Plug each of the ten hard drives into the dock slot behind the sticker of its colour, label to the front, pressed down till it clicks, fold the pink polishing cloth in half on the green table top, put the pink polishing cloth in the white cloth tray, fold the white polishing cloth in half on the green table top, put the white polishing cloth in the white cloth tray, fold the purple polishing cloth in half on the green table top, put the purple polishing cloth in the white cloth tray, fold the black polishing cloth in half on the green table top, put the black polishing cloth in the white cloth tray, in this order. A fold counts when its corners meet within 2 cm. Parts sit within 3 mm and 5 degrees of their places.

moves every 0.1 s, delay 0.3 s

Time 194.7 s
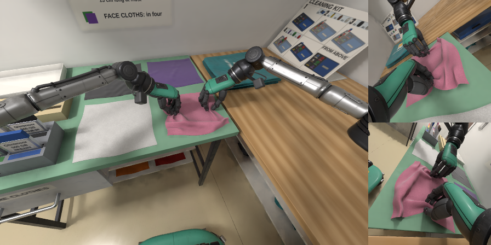C551 R532603352494600495400494497010t515533625i521558626m504560625r487558622l472560609e600552287 L496604344512599499407511464000t517452620i521441626m504448624r488450622l472448610e412551275 E490538

Ri500493499m500494500r500495500l500494500
Ri500494498m500495500r500495500l500495500
Rm500494499r500495500
Rt501510498i499497499m500498499
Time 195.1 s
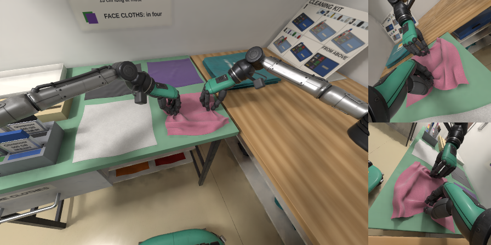C551 R532603352493600495400493497003t515534625i521551626m504553626r487552622l472552610e601553286 L496604344512599499407511464000t517452620i521441626m504448624r488450622l472448610e412551275 E490538

R500501500t502521492i498491496m500496497
Rt504532486i498484493m501494496
Rt504534484i498482491m501492495
hold
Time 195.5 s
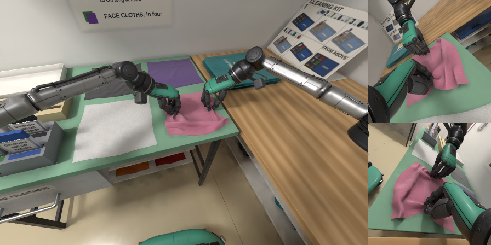C551 R532604352493600495400492497000t515535625i520549625m504550625r487547622l472549610e601553286 L496604344512599499407511464000t517452620i521441626m504448624r488450622l472448610e412551275 E490538

Rm500492496
hold
R500499500 L500499500
R500497500 L500497500500500501500
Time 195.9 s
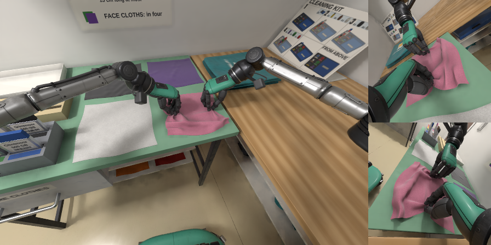C551 R532604352492600495400492497000t515536625i521550625m504550625r487547622l472549610e601553286 L496604344512599499407511464000t517452620i521441626m504448624r488450622l472448610e412551275 E490538

R500494500 L500494500
R500491500i497482492 L500491500500500501500
R501487501500500499500 L498487500t502481490
R502485502 L497485500500500501500
R503484502t504534485 L496484501499500501500m501506497r500501500e499489502
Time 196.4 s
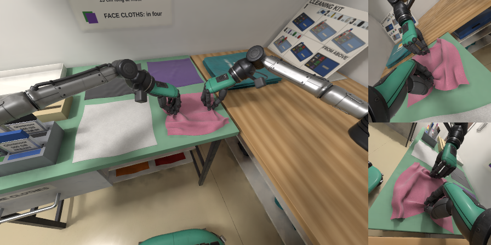C551 R532602352492600495400492497000t515536625i522550625m504550625r487547622l472549610e601552286 L496602344511599499407509464000t517452621i521441626m504448624r488450622l472448610e412550276 E490538

R504484503 L496484502499500501500
R505484504i496482491 L495484503
R505485504i496481491m500491495 L494485502500500501500
R504487504 L494487501
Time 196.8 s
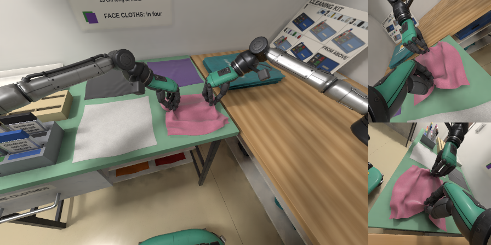C551 R533595353493600495400493497000t516537625i523550625m504550625r487547622l472549610e601550287 L495595344509600498407508464000t517452620i521441626m504447624r488450622l472448610e412546276 E490538

R504490503500500499500m501490495 L495489501499500501500
R503493503 L496492501
R503495502 L497495501499499502500
hold
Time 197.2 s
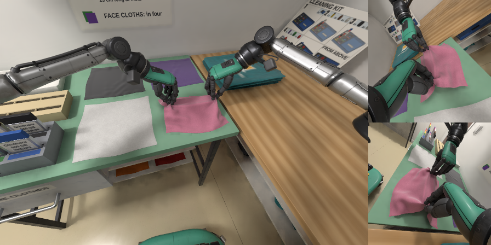C551 R535590354493600495400493497000t515538625i522551626m502551625r487547622l472549610e600548288 L493590345508600498407507464000t517451620i521441626m504446625r488450622l472448610e411544276 E490538

L498499500500500501500
L498500500
hold
hold
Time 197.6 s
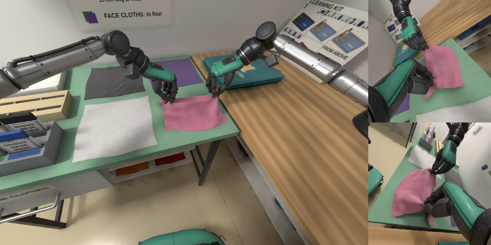C551 R535589355494600495400493497000t515538625i522552626m503549625r487547622l472549610e600548288 L492588345507600497407506464000t517451620i521441626m504446625r488450622l472448610e411543276 E490538

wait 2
R501499501 L498499501
R501497501 L498497501500499500500
R500494502 L498494502
R499492503500499499500 L497492503
R498489505e494492505 L497489504500499501500
